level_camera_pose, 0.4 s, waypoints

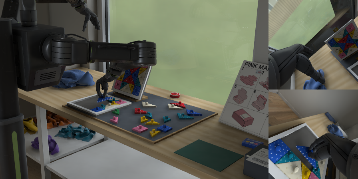R -157 558 1709, -1 100 0, -81 -1 59, 6, tips 13 30 105, 20 48 106, 6 49 106, -9 35 48, -18 35 44. L -228 260 1938, 0 100 0, -71 0 -71, 81, tips 13 10 103, 18 -89 104, 3 -90 105, -11 -90 102, -24 -88 86. Base. Camera 624, 0 29 96, 100 0 0
R461639677499600500419499559006t500500500i500500500m500500500r500500500l500500500 L443565735500600500429500429081t500500500i500500500m500500500r500500500l500500500 B500500500

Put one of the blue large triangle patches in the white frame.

R461641677499600500418499557000t500509497i499496499m500496498r501499501 L443565734500600500429500429081
